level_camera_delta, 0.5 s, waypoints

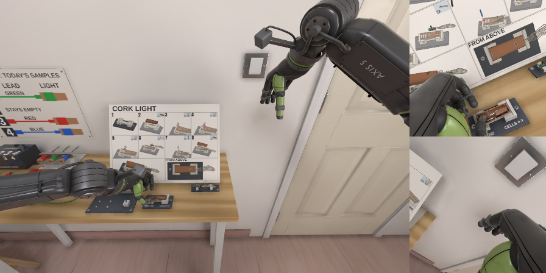R 194 166 441, 0 100 0, -2 0 100, 96, tips 15 -12 123, 21 106 124, 4 106 125, -13 107 122, -28 104 102. L -178 441 353, 31 95 0, 2 -1 -100, 12, tips 18 -28 107, 18 -65 108, 6 -43 74, -10 -40 65, -22 -40 58. Base. Camera 1274, 0 52 86, 100 0 0

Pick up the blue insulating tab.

R500500500t500500500 L500493500501507502493t500495499i501504500m500500500r500500501l500501501
